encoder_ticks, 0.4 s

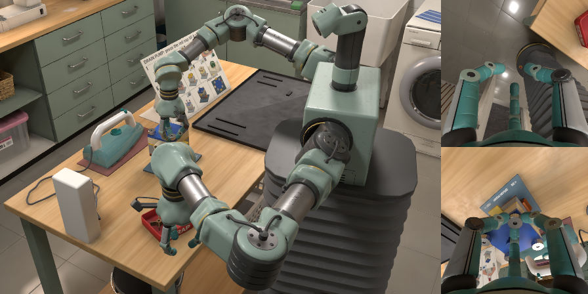R joints 109 19 -123 84 -90 78 -160, 558 -116 157, 0 0 -100, 97 22 0, 20, tips 0 -18 146, 17 11 147, -14 8 146. L joints 116 82 -105 127 -121 119 -40, 336 403 225, 0 0 -100, 71 -70 0, 37, tips 0 27 146, 23 -13 146, -23 -13 146. Torso joints 433. Base. Camera 14 1153 1060, 23 -79 -57, -96 -28 0
3284,2269,646,3004,1019,2940,225,20,0,-18,146,17,11,147,-14,8,146,3372,2981,851,3491,669,3403,1594,37,0,27,146,23,-13,146,-23,-13,146,433,0,0,2048

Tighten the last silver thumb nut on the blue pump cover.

3285,2268,647,3005,1018,2942,376,5,0,-5,140,1,-1,138,1,-1,137,3372,2981,851,3492,669,3403,1594,37,0,26,146,23,-13,146,-23,-13,146,433,0,0,2048
